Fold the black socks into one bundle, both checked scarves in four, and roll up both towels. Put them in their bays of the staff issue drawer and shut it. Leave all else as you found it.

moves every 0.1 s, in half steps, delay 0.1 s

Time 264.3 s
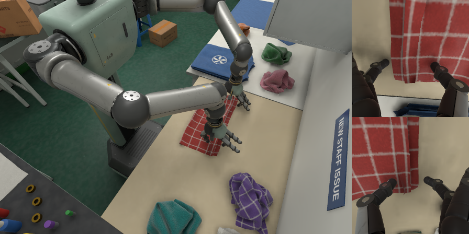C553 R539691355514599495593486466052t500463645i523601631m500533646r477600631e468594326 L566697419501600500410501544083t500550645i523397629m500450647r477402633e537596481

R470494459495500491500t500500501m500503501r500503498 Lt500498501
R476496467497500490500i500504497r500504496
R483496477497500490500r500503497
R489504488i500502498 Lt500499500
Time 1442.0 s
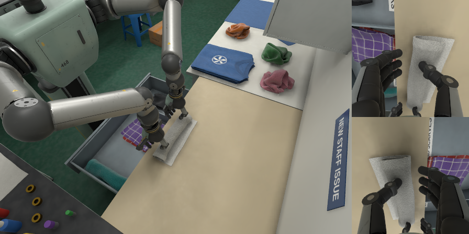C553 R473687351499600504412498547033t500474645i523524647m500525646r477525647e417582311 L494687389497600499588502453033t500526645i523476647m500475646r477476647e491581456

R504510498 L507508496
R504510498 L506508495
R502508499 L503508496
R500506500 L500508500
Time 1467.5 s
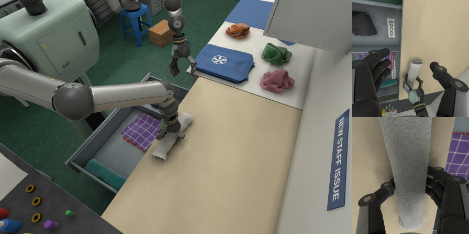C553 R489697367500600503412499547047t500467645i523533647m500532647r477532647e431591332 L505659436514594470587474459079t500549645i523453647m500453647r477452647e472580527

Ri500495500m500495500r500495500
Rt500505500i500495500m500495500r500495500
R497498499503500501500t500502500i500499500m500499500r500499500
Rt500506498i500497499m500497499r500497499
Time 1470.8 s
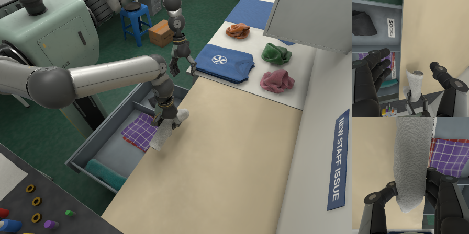C553 R486672367500600500409500542024t500478645i523520647m500520646r477519647e427575329 L505659436514594470587474459079t500549645i523453647m500453647r477452647e472580527

hold
hold
hold
hold
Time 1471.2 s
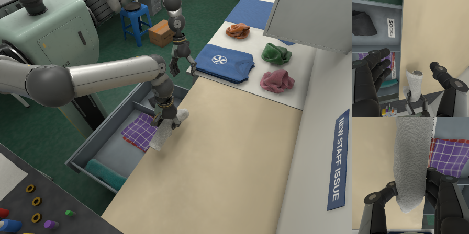C553 R486672367500600500409500542024t500478645i523520647m500520646r477520647e426574329 L505659436514594470587474459079t500549645i523453647m500453647r477452647e472580527

hold
hold
hold
hold
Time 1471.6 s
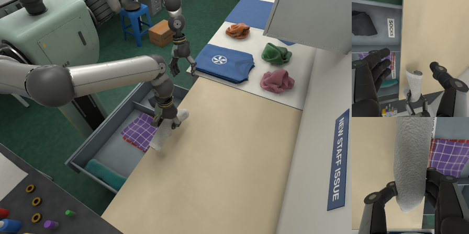C553 R486672367500600500409500542024t500478645i523520647m500520646r477520647e426574329 L505659436514594470587474459079t500549645i523453647m500453647r477452647e472580527

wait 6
R495498498500498500500
R486494496500492500500r500501500
R476490492499484498500i500501500m500501500
R469490493499480498500t500499500
R467492493500480500500r500501500
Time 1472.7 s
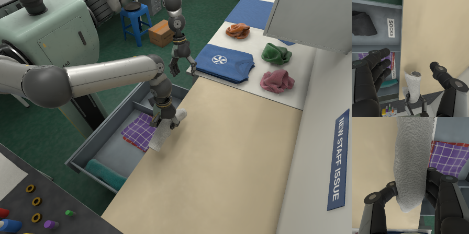C553 R484671366500600500407500537024t500478645i523520647m500520646r477520647e425573327 L505659436514594470588474459079t500549645i523453647m500453647r477452647e472580527

R468492494500482500500
R468492494500480500500 L497498499
R466494495500480500500
R465496498500480500500
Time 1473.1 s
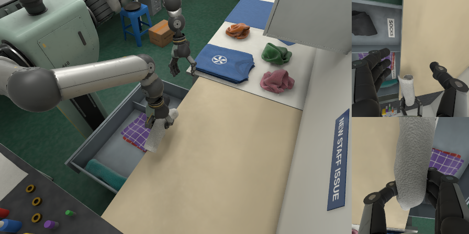C553 R477670365501600500403501522026t500477645i523521647m500521646r477521647e421570322 L505659436514594470587474459079t500549645i523453647m500453647r477452647e472580527

R465496498500478500500t500500501
R465498498500478500500
R463498499500476500500
R461498503500476500500
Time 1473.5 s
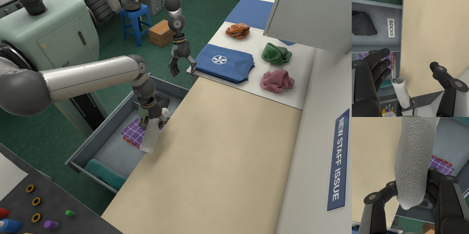C553 R470669364501600500400501507026t500477645i523521647m500521646r477521647e418568318 L505658436514594470587474459079t500549645i523453647m500453647r477452647e472580527

R460500501500476500500
R460500501500476500500t500500499
R459500504500476500500
R459500504500476500500
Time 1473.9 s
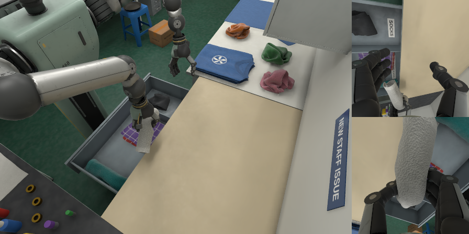C553 R462670365501600500401501488026t500477646i523521647m500521646r477521647e415567315 L505658436514594470587474459079t500549645i523453647m500453647r477452647e472580527

R459500504500476500500
R459500504500476500500t500501500
R460500505500476500500
R460500505500476500500
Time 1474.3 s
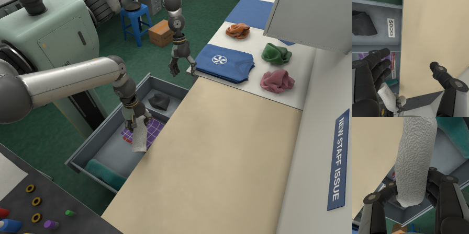C553 R453670366501600500405501470026t500477645i523521647m500521646r477521647e412566312 L505658436514594470587474459079t500549645i523453647m500453647r477452647e472580527

R462502504498476501500e494490497
R462502504500474500500
R463504506502474499500
R463506506504474498500
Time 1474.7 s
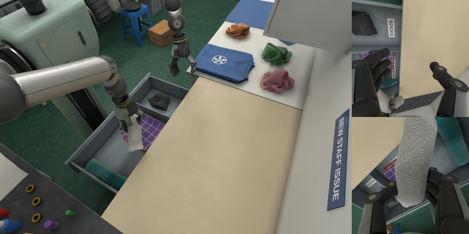C553 R445671367501600500412501453026t500477645i523521647m500521646r477521647e409564310 L505658436514594470587474459079t500549645i523453647m500453647r477452647e472580527

R460510505503474496500
R460512505503474496500
R461516507504474495500
R463518506504474495500
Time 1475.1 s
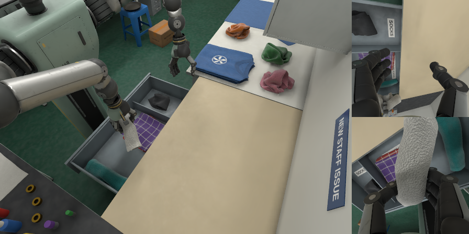C553 R437673368503600502423504436026t500477645i523521647m500521646r477521647e407565307 L505659436514594470587474459079t500549645i523453647m500453647r477452647e472580527

R466520504503472496500
R471522504503472496500
R477524503504474495500e492514489
R482524500504476495500e491516487
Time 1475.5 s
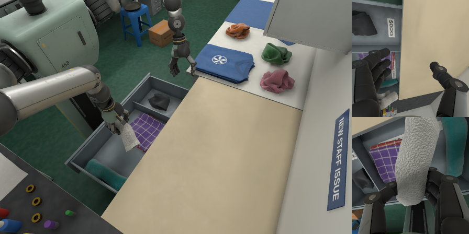C553 R430677369505600506438508422026t500477645i523521647m500521646r477521647e405569304 L505658436514594470587474459079t500549645i523453647m500453647r477452647e472580527

R490524498504484495500
R494526497507492496500
R494530497507494496500
R494534497507496496500
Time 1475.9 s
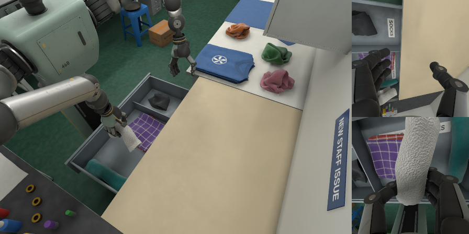C553 R428683370507599511449513415026t500477645i523521647m500521646r477521647e403574301 L505658436514594470587474459079t500549645i523453647m500453647r477452647e472580527

R496534497508496494500
R496536497508496494500
R494536497507496496500
R496534497507496496500
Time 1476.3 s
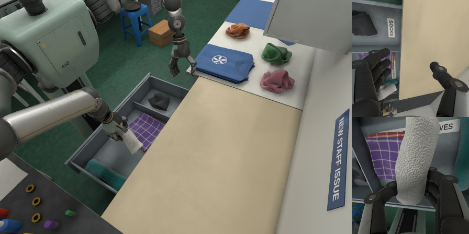C553 R428691369510598517452520414026t500477645i523521647m500521646r477521647e399582296 L505658436514594470587474459079t500549645i523453647m500453647r477452647e472580527

R499532498508496494500
R496532497506498495500
R495532498505500497500
R497530499505500497500
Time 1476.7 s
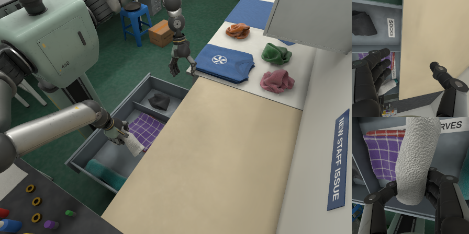C553 R428699369513597523455526415026t500477645i523521647m500521646r477521647e395590293 L505658436514594470587474459079t500549645i523453647m500453647r477452647e472580527

R499530498507500496500e471544484
R496530497507500496500e466548482
R496530497507500496500
R496528497505500497500
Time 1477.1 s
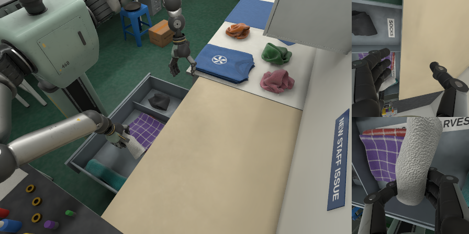C553 R428706369515595528456531416026t500477645i523521647m500521646r477521647e390599290 L505659436514594470587474459079t500549645i523453647m500453647r477452647e472580527

R497516499t500501499
R498504501
hold
Rt500501500
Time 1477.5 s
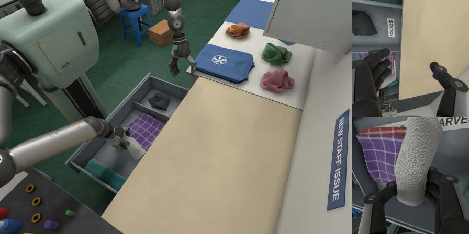C553 R428710369516594530456534417026t500478645i523521647m500521646r477521647e388602289 L505658436514594470587474459079t500549645i523453647m500453647r477452647e472580527

hold
E491507
E468528
E438555
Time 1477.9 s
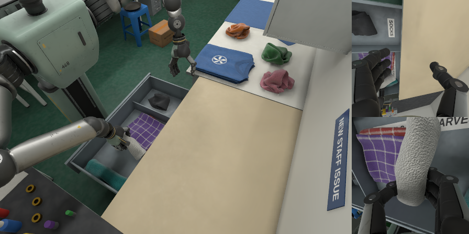C553 R428710369516594530456534417026t500478645i523521647m500521646r477521647e388602289 L505658436514594470587474459079t500549645i523453647m500453647r477452647e472580527

E416574
E414576
E434558
hold
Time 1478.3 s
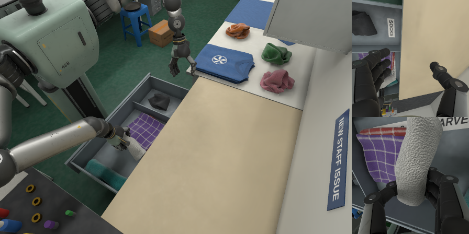C553 R428710369516594530456534417025t500478645i523521647m500521646r477521647e388602289 L505658436514594470587474459079t500549645i523453647m500453647r477452647e472580527

Rt500500501
hold
hold
hold
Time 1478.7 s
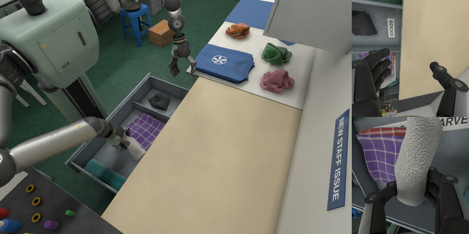C553 R428710369516594530456534417026t500477645i523521647m500521646r477521647e388602289 L505658436514594470587474459079t500549645i523453647m500453647r477452647e472580527

Rt500500499
hold
R497504500501500498500
R496510499
R494516498501500498500
R496516499504500498500
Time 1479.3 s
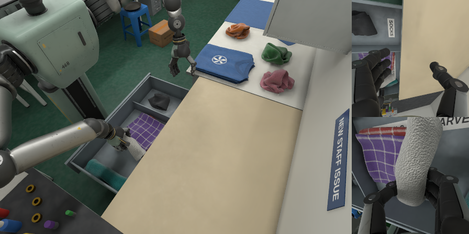C553 R427711369516594530456535417026t500477645i523521647m500521646r477521647e387603289 L505658436514594470587474459079t500549645i523453647m500453647r477452647e472580527

R496514499t500501500
R495514496e485520496
R495512496501500498500e479522494
R496510495502500497500e481516495
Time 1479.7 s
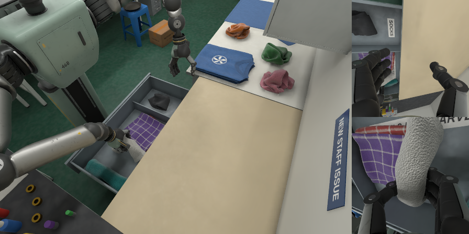C553 R427715369517593532457537418026t500477645i523521647m500521646r477521647e385607288 L505658436514594470587474459079t500549645i523453647m500453647r477452647e472580527

R493510492e482514497
R492510491503500500500
R493508490
R494506488501500498500
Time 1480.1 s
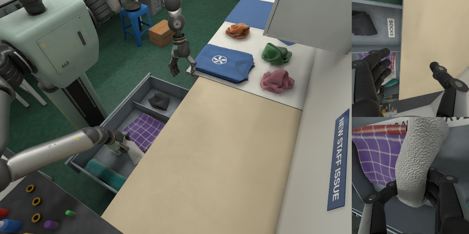C553 R426717367518592534457539418026t500477645i523521647m500521646r477521647e380610287 L505658436514594470587474459079t500549645i523453647m500453647r477452647e472580527

R491506488
R490508487503500500500
R490508487
R491508486501500498500
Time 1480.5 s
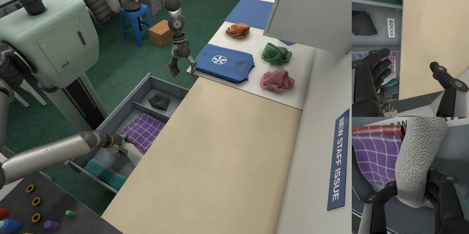C553 R425719365519592535457540419026t500477645i523521647m500521646r477521647e377610286 L505658436514594470587474459079t500549645i523453647m500453647r477452647e472580527

R491508488
R491508488500500500500
R491506488
R491506488497500500500
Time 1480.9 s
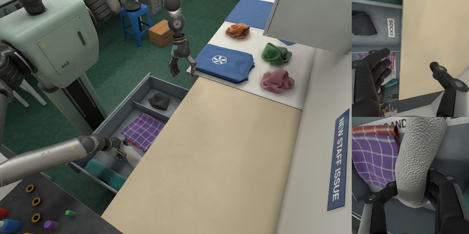C553 R423721362519591536457540419026t500477645i523521647m500521646r477521647e374611285 L505658436514594470587474459079t500549645i523453647m500453647r477452647e472580527

R493506487e486510499
R493506487499500502500t500501499e481514498
R491508486499500502500e484510498
R491506486497500500500
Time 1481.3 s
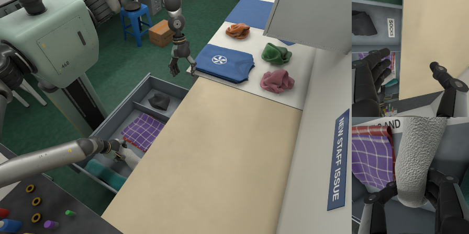C553 R422722359518592534457539419026t500477645i523521647m500521646r477521647e370613285 L505659436514594470587474459079t500549645i523453647m500453647r477452647e472580527

R490506487t500501500
R490508487
R492506491499500502500
hold
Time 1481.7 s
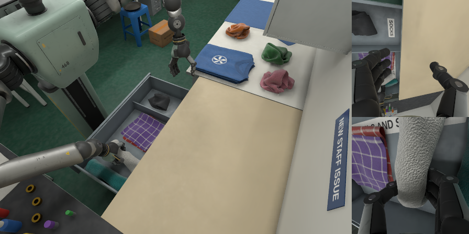C553 R420724356518593533457538418025t500478645i523521647m500521646r477521647e368613284 L505658436514594470587474459079t500549645i523453647m500453647r477452647e472580527

R500498500
hold
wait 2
R495500496497500500500t500500501
R493502490496500502500
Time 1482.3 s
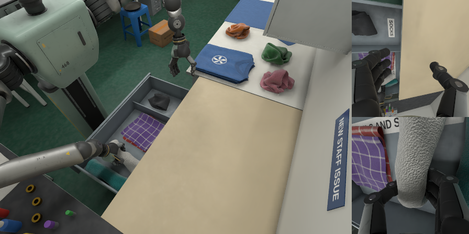C553 R420724356517593533456537418025t500478645i523521647m500521646r477521647e368613284 L505658436514594470587474459079t500549645i523453647m500453647r477452647e472580527

R491504488496500502500
R493504490496500502500
R493504490496500502500
R493506490493500502500t500500499
